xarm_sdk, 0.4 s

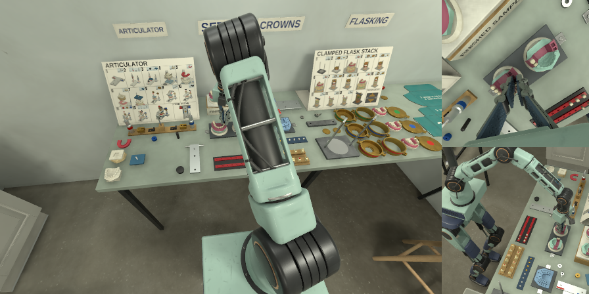R 620 39 71, 1 0 -100, -42 -91 -1, 7. Base. Camera -5 127 673, 61 -7 -79, -11 -99 0
arm.set_servo_cartesian([620.4, 39.2, 70.8, -179.7, -0.4, -24.7])
arm.set_gripper_position(46)
base.move(0.0, 0.0, 0.0)

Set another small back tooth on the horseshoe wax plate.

arm.set_servo_cartesian([620.4, 39.2, 66.8, -179.7, -0.4, -24.8])
arm.set_gripper_position(34)
base.move(-0.2, -0.2, 0.0)
